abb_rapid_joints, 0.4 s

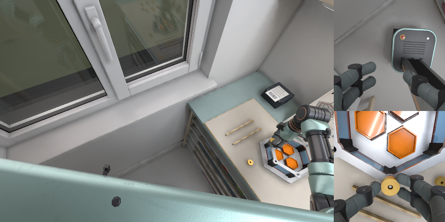R joints 12 31 76 30 -90 -164, 466 -455 103, -1 0 -100, -92 39 1, 22, tips 0 -20 145, 12 18 147, -12 19 147. L joints -55 1 136 1 -81 91, 131 240 107, 0 0 -100, 0 -100 0, 38, tips 0 28 146, 12 -27 147, -12 -27 147. Torso joints 930. Base. Camera 118 9 826, 51 8 -86, 15 -99 0
T_ROB_R: MoveAbsJ [11.6,30.7,76.3,30.0,-90.0,-163.9], vmax, fine, tool0;
T_ROB_R: g_MoveTo 21.6;
T_ROB_R: Set_thumb [0.0,-20.4,145.2];
T_ROB_R: Set_index [11.5,18.0,146.7];
T_ROB_R: Set_middle [-11.5,18.6,146.7];
T_ROB_L: MoveAbsJ [-55.2,1.2,135.8,0.6,-80.7,90.9], vmax, fine, tool0;
T_ROB_L: g_MoveTo 38.3;
T_ROB_L: Set_thumb [0.0,28.4,145.7];
T_ROB_L: Set_index [11.5,-27.0,146.6];
T_ROB_L: Set_middle [-11.5,-27.0,146.6];
Set_torso [929.9];
Set_base [0.0,0.0,0.0];

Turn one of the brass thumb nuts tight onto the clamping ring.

T_ROB_R: MoveAbsJ [11.6,30.5,76.3,29.6,-90.1,-130.2], vmax, fine, tool0;
T_ROB_R: g_MoveTo 4.3;
T_ROB_R: Set_thumb [0.0,-13.0,142.4];
T_ROB_R: Set_index [11.5,12.5,144.9];
T_ROB_R: Set_middle [-11.5,11.6,144.2];
T_ROB_L: MoveAbsJ [-55.1,1.3,135.8,0.6,-80.7,91.0], vmax, fine, tool0;
T_ROB_L: Set_thumb [0.0,28.2,145.6];
T_ROB_L: Set_index [11.5,-26.8,147.0];
T_ROB_L: Set_middle [-11.5,-26.8,147.0];
Set_base [0.0,-0.1,0.0];
